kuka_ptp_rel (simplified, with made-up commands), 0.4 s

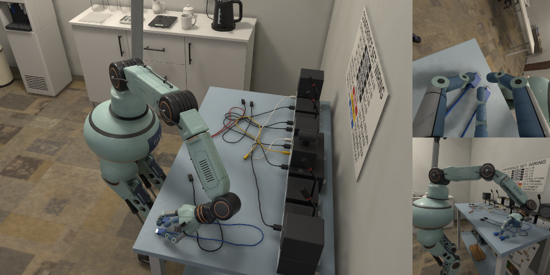R joints 40 72 54 147 -91 25, 266 -455 34, -82 -9 -56, -37 83 41, 25, tips 0 -22 145, 17 10 144, -17 10 144. Torso joints 285. Base. Camera 596 -1158 1027, -20 76 -62, 97 25 0

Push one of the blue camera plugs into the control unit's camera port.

PTP_REL {A1 -0.10, A2 1.82, A3 -1.62, A4 0.06, A5 0.10, A6 0.16}
GRIP(23.2)
SET_thumb({thumb_x 0.0, thumb_y 0.0, thumb_z 0.7})
SET_index({index_x 1.2, index_y 0.7, index_z 1.4})
SET_middle({middle_x -1.3, middle_y 0.8, middle_z 1.4})
